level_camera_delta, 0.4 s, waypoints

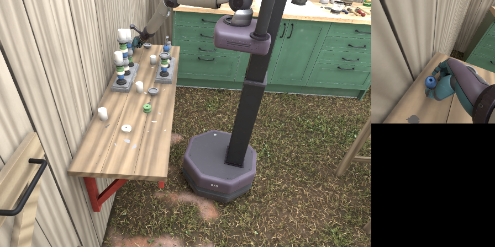R -329 799 1742, -52 85 -8, -15 0 99, 28, tips 15 17 124, 15 77 125, 7 43 74, -10 40 66, -21 39 60. Base. Camera 1625, 4 64 77, 100 -6 0

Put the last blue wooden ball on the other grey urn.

R500504500501499500491t500506500i500492500m500500500r500501500l500500500 B500500500
